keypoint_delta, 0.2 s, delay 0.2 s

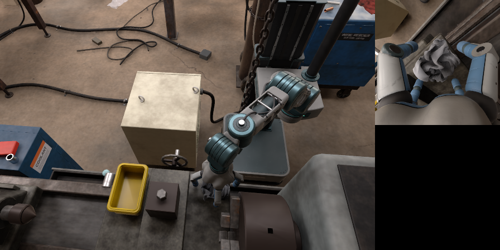R 75 825 292, 0 100 0, -3 0 -100, 121, tips 0 -70 158, 70 0 157, 0 70 157, -70 0 157. Camera 1773, -3 83 55, 100 3 0

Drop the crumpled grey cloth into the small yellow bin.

R500517501500500504499500495t500500500i500500500m500500500r500500500
